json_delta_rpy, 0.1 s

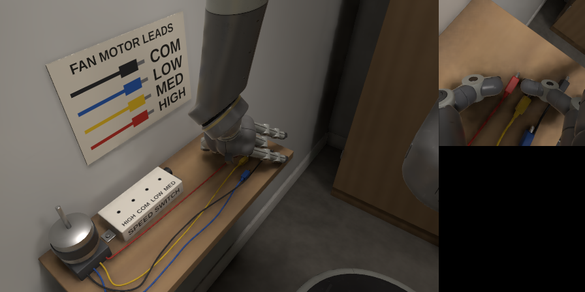R 519 53 868, 25 -52 -81, -82 -56 10, 23, tips 0 -24 158, 30 116 165, 0 22 160, -30 116 165. Camera 146 535 1399, 51 -57 -65, -76 -65 -3

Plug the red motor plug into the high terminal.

{"arm": {"position": {"x": 0.2, "y": -0.6, "z": -5.2}}}
